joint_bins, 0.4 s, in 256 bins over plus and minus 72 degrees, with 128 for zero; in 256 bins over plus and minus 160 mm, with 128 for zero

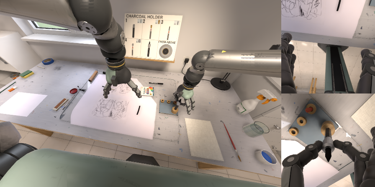R joints 110 36 -118 107 -72 10 -67, 516 -199 137, 1 -2 -100, -70 -71 1, 17, tips 0 -18 144, 23 83 142, 0 16 145, -23 87 141. L joints 141 32 -112 128 -69 38 -86, 392 126 322, 0 0 -100, 0 -100 0, 126, tips 0 76 145, 23 -74 147, 0 -74 147, -23 -74 147. Torso joints 689. Base. Camera 131 10 651, 63 8 -77, 13 -99 0

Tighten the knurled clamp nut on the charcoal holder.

128 128 128 128 129 128 212 4 128 128 128 128 126 129 128 128 128 128 125 130 128 128 128 128 128 128 128 255 128 128 128 128 128 128 128 128 128 128 128 128 128 128 128 128
